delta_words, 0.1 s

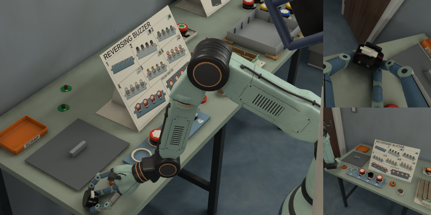R -191 1170 1050, -85 53 -2, -7 -6 100, 36, tips 0 -56 147, 11 7 148, -8 6 148. Base. Camera 1996, 0 62 78, 100 -1 0

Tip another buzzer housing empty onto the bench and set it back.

R right 1 up 8 tipaway 0 close 15t500508500i498494498m501497499
